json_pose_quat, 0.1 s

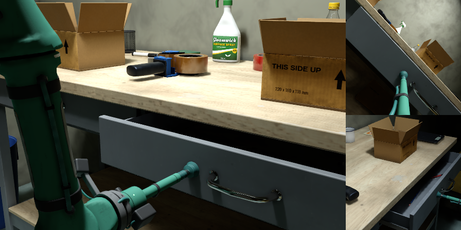R 290 -558 777, 71 -70 0, -39 -39 83, 0. Camera -439 -443 1095, 96 -9 -27, -10 -100 0
{"arm": {"position": [0.290, -0.558, 0.777], "rotation": [0.545, 0.704, 0.071, 0.449], "gripper": 0.000}}

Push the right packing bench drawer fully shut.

{"arm": {"position": [0.310, -0.578, 0.778], "rotation": [0.546, 0.704, 0.072, 0.449]}}
